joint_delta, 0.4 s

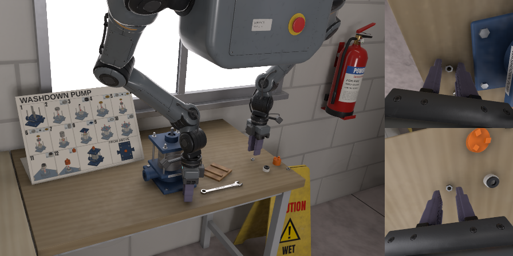R joints 60 50 -123 81 -32 -11 31, 350 -382 827, 0 0 -100, -100 0 0, 28. L joints 46 2 -122 76 -48 -35 51, 213 -5 794, 0 0 -100, 93 -38 0, 28. Torso joints 645. Base. Camera -747 577 1570, 78 -47 -42, -48 -87 9

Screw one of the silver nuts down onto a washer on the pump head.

L500500500500501500499482 B500500500
